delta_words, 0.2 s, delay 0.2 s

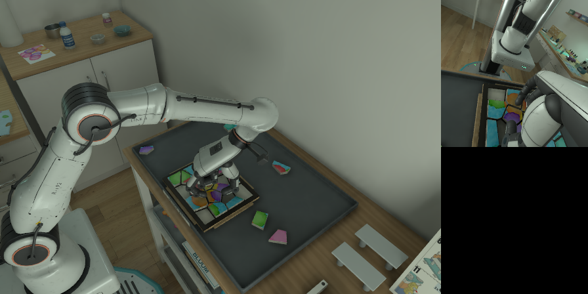R -41 775 628, 1 100 -7, -99 0 -12, 24, tips 24 36 155, 23 98 157, 9 64 90, -14 61 79, -32 59 72. Base. Camera 807, -2 68 74, 100 3 0

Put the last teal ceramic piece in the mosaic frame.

R right 9 up 11 away 50 ccw 16 open 1t500500500i500500499m500498514r500497508l502497511 B500500500
